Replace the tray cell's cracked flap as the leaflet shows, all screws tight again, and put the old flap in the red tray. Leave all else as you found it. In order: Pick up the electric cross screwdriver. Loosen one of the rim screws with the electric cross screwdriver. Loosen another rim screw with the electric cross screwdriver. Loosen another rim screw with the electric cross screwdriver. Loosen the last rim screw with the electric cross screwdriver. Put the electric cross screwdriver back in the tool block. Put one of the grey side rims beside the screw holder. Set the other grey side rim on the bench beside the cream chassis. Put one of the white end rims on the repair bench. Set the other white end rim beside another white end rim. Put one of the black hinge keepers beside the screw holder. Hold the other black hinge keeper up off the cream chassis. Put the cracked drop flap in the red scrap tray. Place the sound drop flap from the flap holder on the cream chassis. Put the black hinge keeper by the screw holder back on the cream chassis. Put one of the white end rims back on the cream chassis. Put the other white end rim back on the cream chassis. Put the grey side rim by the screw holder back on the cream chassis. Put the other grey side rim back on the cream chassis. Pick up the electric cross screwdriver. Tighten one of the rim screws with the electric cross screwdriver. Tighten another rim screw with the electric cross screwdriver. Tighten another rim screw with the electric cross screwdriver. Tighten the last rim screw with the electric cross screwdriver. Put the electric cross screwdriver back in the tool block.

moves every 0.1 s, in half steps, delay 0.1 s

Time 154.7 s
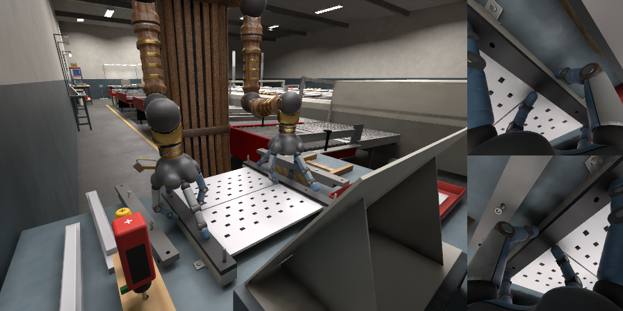C520 R468588386509599506582489557041t500470679i633500667m500530678r367500667e424526478 L550588443499600497582502557062t500537679i643500660m499456680r356499659e524528545

R493426503500502500500t500499500i506500496m500501500r495500497 L500422507i502500498m501507499r497500497
R475434503499506502500t500498500i508500494r492500495 L511426523m501509498r497500497
R450454502497510505500i508500494m500502501r491500494 L524440541i503500497r496500496
R425476501498514508500i507500495r493500495 L534464556r497500497
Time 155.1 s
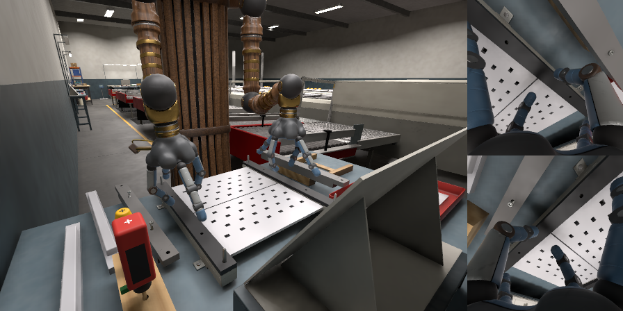C520 R464574385508600504584491554043t500468679i639500663m500531678r360500663e423526479 L552572446500600497582502557056t500536679i644500660m500461679r358500661e524528546

R405490498496518510500r496500496 L539484566503498499500r497500497
R399498489496520510500i503500497r498500498 L539496571
R398500479498518508500i502500499r496500497 L542500570503500499500r497500497
R405500463499512506500r497500497 L541500567504500500500r497500497
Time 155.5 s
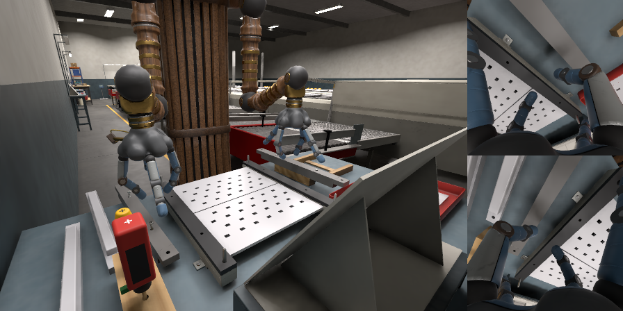C520 R443572383503600501591497542044t500468679i644500659m500532679r358500661e419526481 L560569460500600498582501557054t500536679i644500660m500463679r360500663e521528555

R417500444500508504500r497500497 L539500566r497500497
R433498426498500503500 L533500553r494500494
R448498412499492502500 L521500539
R461498406499486502500 L511500521
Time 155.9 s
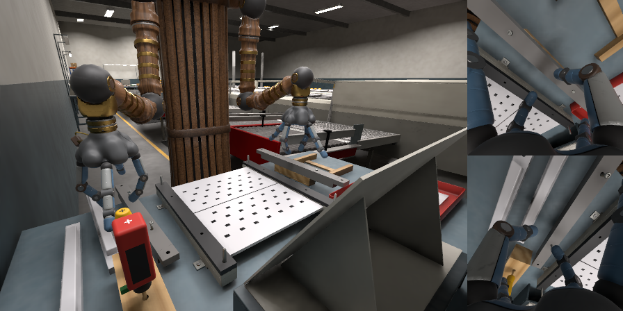C520 R425572369501600500592499540044t500468679i646500657m500532679r354500658e420523468 L568569473499600499582501557054t500536679i644500660m500463679r361500664e518528560

R469496401499482502500
R476500401497482501500 L501500503501500498500
R480506406496482502500
R486520428496484502500
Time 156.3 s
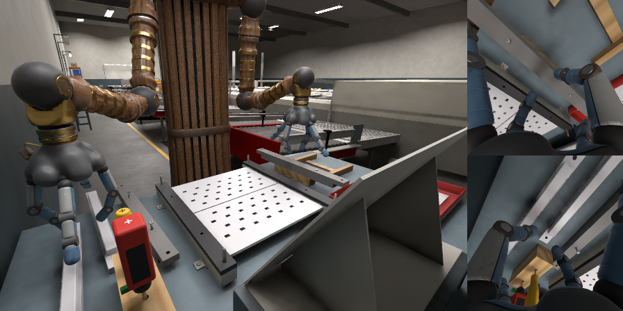C520 R418573345500600501585499553044t500468679i646500657m500532679r354500658e420514447 L569569474500600500582500558054t500536679i644500660m500463679r360500663e518528561

R493534454497490501500
R498540480
R500534496496498500500
R502518504
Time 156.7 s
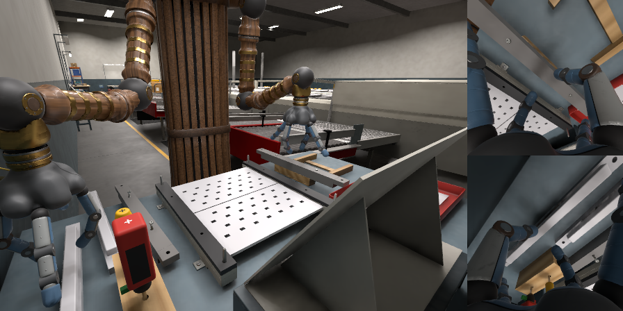C520 R417581338500600501582499557044t500468679i646500657m500532679r354500658e419511442 L569569474500600500582500558054t500536679i644500660m500463679r360500663e518528561

R502504504497500501500
hold
hold
hold
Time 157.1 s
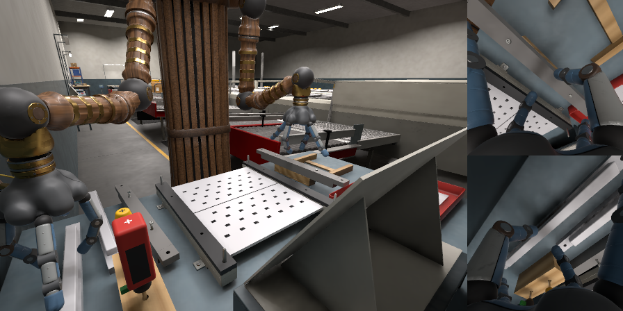C520 R417582338500600500582500557044t500468679i646500657m500532679r354500658e419512442 L569569475500600500582500558054t500536679i644500660m500463679r360500663e518528561

hold
hold
R503496502
hold
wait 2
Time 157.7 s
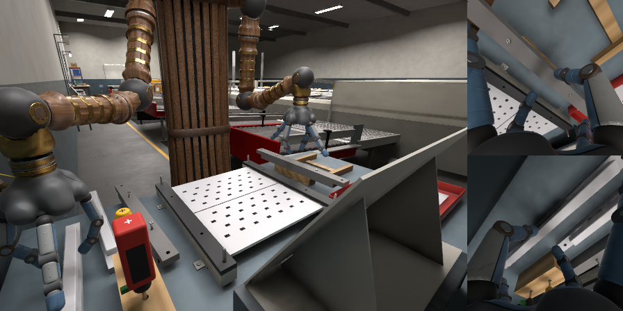C520 R417582338500600500582500557044t500468679i646500657m500532679r354500658e419512442 L569569475500600500582500558054t500536679i644500660m500463679r360500663e518528561

R499512502
R497528501
R499540502
R499546502
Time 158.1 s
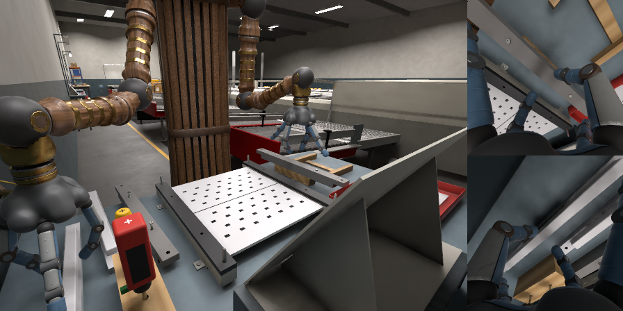C520 R417588337500600500582500557044t500468679i646500657m500532679r354500658e419511442 L569569475500600500582500558054t500536679i644500660m500463679r360500663e518528561

R501538503
R501524503
R501510503
hold
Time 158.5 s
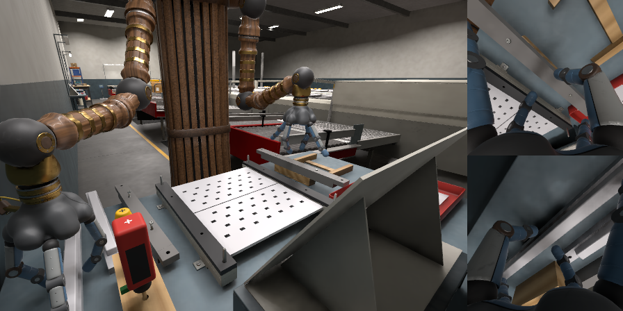C520 R417595338500600500582500557044t500468679i646500657m500532679r354500658e419511441 L569569475500600500582500558054t500536679i644500660m500463679r360500663e518528561

R501498503
hold
Rt500503500m500497500
Rt500505500m500494500
Rt500505500
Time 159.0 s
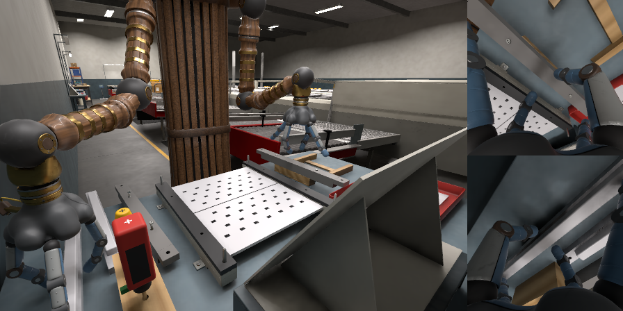C520 R417595338500600500582500557042t500469679i646500657m500531679r354500658e419511441 L569569475500600500582500558054t500536679i644500660m500463679r360500663e518528561

Rt500505500m500494500
Rt500505500m500494500
Rt500505500m500494500
Rt500505500m500494499
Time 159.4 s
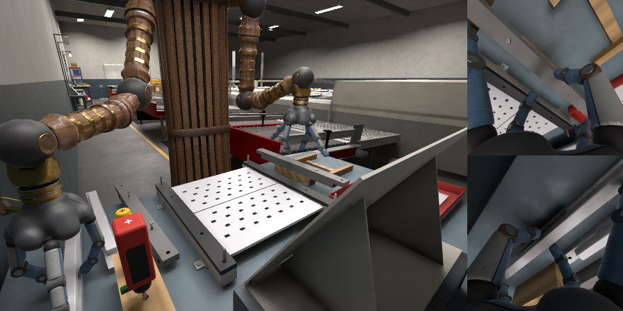C520 R417595338500600500582500557028t500476679i646500657m500523679r354500658e419511441 L569569475500600500582500558054t500536679i644500660m500463679r360500663e518528561

Rt500505500m500494499
Rt500505500m500499500
Rt500504497i499500501m500493496r501500501
Rt500513492i494500505m500479488r506500505
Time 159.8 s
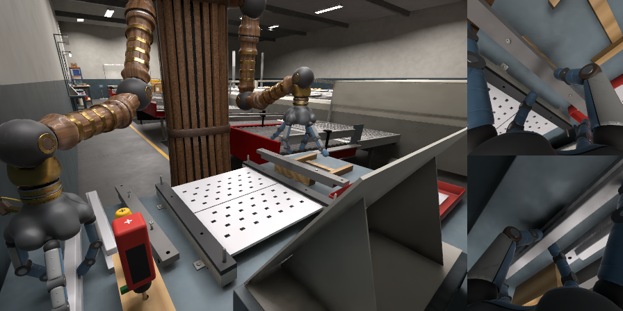C520 R417595338500600500582500557020t500480680i646500658m500521680r354500658e419511441 L569569475500600500582500558054t500536679i644500660m500463679r360500663e518528561

Rt500520487i493500506m500468479r508500506
Rt500522486i492500506m500466477r508500506
Rt500522486i492500506r508500506
R501494503i492500506r508500506
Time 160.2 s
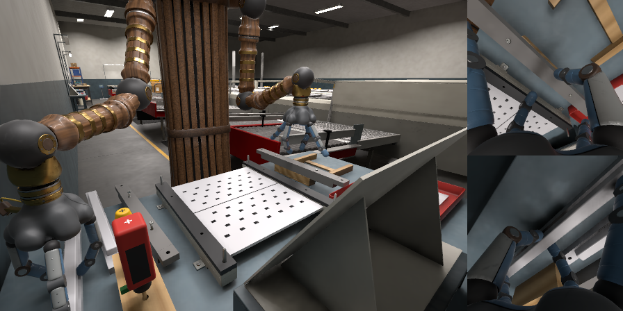C520 R417595338500600500582500557018t500481678i640500662m500519679r360500662e419511441 L569569474500600500582500558054t500536679i644500660m500463679r360500663e518528561

R501484503i492500506
R501472503r508500506
R501452503
R501432503
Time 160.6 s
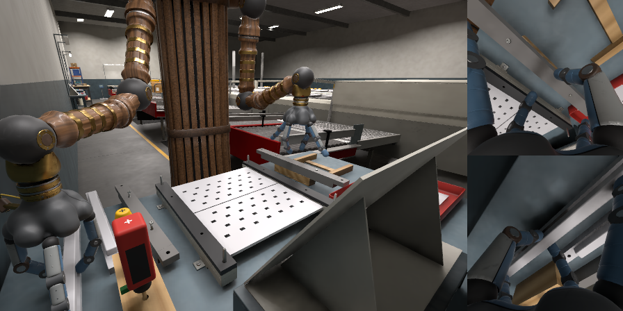C520 R417591338500600500582500557018t500481678i639500663m500519679r361500663e419512442 L569569474500600500582500558054t500536679i644500660m500463679r360500663e518528561

R502420504e511498497
R505418510500504500500
R515428533502512501500
R524446560502522501500
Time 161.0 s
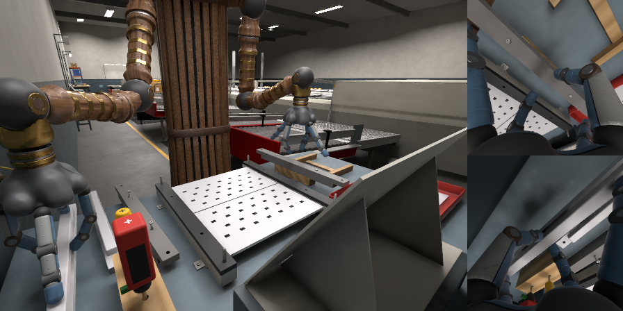C520 R419573341500600499585500553018t500481678i640500663m500519679r361500664e421513445 L569569474500600500582500558054t500536679i644500660m500463679r360500663e518528561

R535470580502530501500
R541488593503534499500
R544496597503534499500
R544498597503534499500
